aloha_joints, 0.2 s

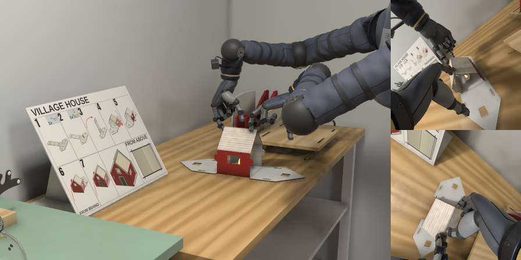R joints 64 45 -66 98 67 -96 75, 510 -211 150, -46 25 -85, 75 -40 -52, 38, tips 15 12 124, 15 86 125, 6 44 74, -10 40 66, -21 39 59. L joints 56 -4 -89 107 12 -99 80, 393 -163 135, 15 -3 -99, -94 30 -15, 96, tips 15 13 123, 24 -108 123, 6 -106 125, -9 -41 66, -21 -39 59. Torso joints 679. Base. Camera 481 1485 520, 8 -97 -23, -100 -9 0
[0.983, -0.063, -1.552, 1.870, 0.209, -1.726, 1.394, 1.00, 0.015, 0.013, 0.123, 0.024, -0.108, 0.123, 0.006, -0.106, 0.125, -0.009, -0.041, 0.066, -0.021, -0.039, 0.059, 1.116, 0.791, -1.154, 1.714, 1.178, -1.667, 1.317, 0.40, 0.015, 0.012, 0.124, 0.015, 0.086, 0.125, 0.006, 0.044, 0.074, -0.010, 0.040, 0.066, -0.021, 0.039, 0.059, 0.679, 0.000, 0.000, 0.000]

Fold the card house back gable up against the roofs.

[0.980, -0.063, -1.549, 1.863, 0.219, -1.720, 1.389, 1.00, 0.015, 0.013, 0.123, 0.023, -0.111, 0.121, 0.007, -0.104, 0.126, -0.010, -0.040, 0.065, -0.021, -0.039, 0.059, 1.114, 0.791, -1.154, 1.714, 1.181, -1.669, 1.317, 0.38, 0.015, 0.012, 0.124, 0.015, 0.082, 0.125, 0.006, 0.044, 0.075, -0.010, 0.040, 0.066, -0.021, 0.039, 0.060, 0.678, 0.000, 0.000, 0.000]
